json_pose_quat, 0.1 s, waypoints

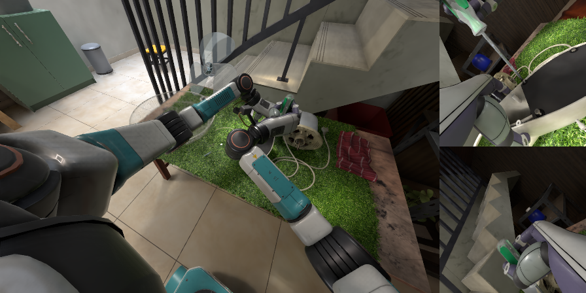R 628 79 272, 98 20 4, 19 -97 13, 6, tips 16 35 120, 22 58 122, 4 54 120, -12 55 119, -27 56 107. L 697 130 94, 20 -15 -97, -14 97 -18, 70, tips 15 -7 122, 21 -96 121, 3 -89 123, -13 -87 119, -28 -88 105. Camera 174 42 544, 53 35 -77, 55 -84 0
{"right": {"position": [0.628, 0.079, 0.272], "rotation": [0.024, -0.683, -0.116, -0.721], "gripper": 0.006, "thumb": [0.016, 0.035, 0.120], "index": [0.022, 0.058, 0.122], "middle": [0.004, 0.054, 0.120], "ring": [-0.012, 0.055, 0.119], "little": [-0.027, 0.056, 0.107]}, "left": {"position": [0.697, 0.130, 0.094], "rotation": [0.094, -0.076, 0.989, -0.085], "gripper": 0.070, "thumb": [0.015, -0.007, 0.122], "index": [0.021, -0.096, 0.121], "middle": [0.003, -0.089, 0.123], "ring": [-0.013, -0.087, 0.119], "little": [-0.028, -0.088, 0.105]}}

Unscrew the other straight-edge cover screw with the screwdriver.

{"right": {"position": [0.630, 0.079, 0.267], "rotation": [0.057, -0.677, -0.164, -0.715], "gripper": 0.001, "thumb": [0.015, 0.061, 0.108], "index": [0.021, 0.047, 0.118], "middle": [0.005, 0.047, 0.117], "ring": [-0.012, 0.053, 0.118], "little": [-0.027, 0.056, 0.108]}, "left": {"position": [0.697, 0.130, 0.093], "rotation": [0.097, -0.078, 0.988, -0.089], "gripper": 0.056, "thumb": [0.015, -0.021, 0.121], "index": [0.021, -0.091, 0.122], "middle": [0.004, -0.081, 0.123], "ring": [-0.013, -0.085, 0.120]}}
